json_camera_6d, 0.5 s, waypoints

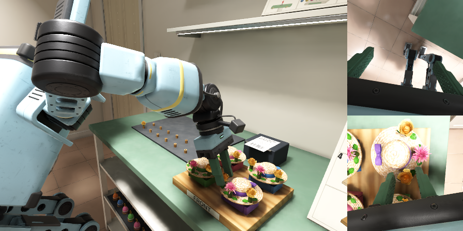R 132 158 535, 28 96 8, -63 24 -74, 38. L -509 -143 1101, 0 95 31, 79 19 -58, 110. Base. Camera 407, 0 -95 -31
{"right": {"position": [0.132, 0.158, 0.535], "rotation": [0.722, -0.158, -0.673, -0.632, 0.244, -0.735], "gripper": 0.038}, "left": {"position": [-0.509, -0.143, 1.101], "rotation": [0.611, -0.244, 0.753, 0.792, 0.186, -0.582], "gripper": 0.110}, "base": [0.000, 0.000, 0.000]}

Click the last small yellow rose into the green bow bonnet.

{"right": {"position": [0.126, 0.128, 0.539], "rotation": [0.732, -0.161, -0.661, -0.619, 0.248, -0.745], "gripper": 0.038}, "left": {"position": [-0.509, -0.143, 1.101], "rotation": [0.611, -0.244, 0.753, 0.792, 0.187, -0.582], "gripper": 0.110}, "base": [0.000, 0.000, 0.000]}
